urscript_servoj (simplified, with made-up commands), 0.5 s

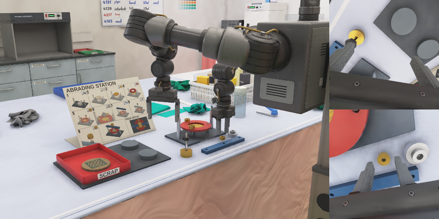R joints 91 8 -125 100 -55 -5 8, 463 -94 44, 0 0 -100, -13 -99 0, 40. L joints 105 29 -119 104 -66 7 99, 519 233 172, 0 0 -100, 90 44 0, 110. Torso joints 788. Base. Camera -500 1137 596, 72 -64 -28, -67 -74 -2
right: servoj([1.5900, 0.1330, -2.1805, 1.7387, -0.9677, -0.0787, 0.1380])
right: rq_move(162)
left: servoj([1.8292, 0.5056, -2.0775, 1.8151, -1.1527, 0.1257, 1.7347])
left: rq_move(0)
set_torso([0.788])
set_base([0.000, 0.000, 0.0000])

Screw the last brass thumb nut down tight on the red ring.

right: servoj([1.5232, 0.1236, -2.1920, 1.6716, -0.9507, -0.1033, 0.1582])
set_base([0.000, 0.000, -0.0004])
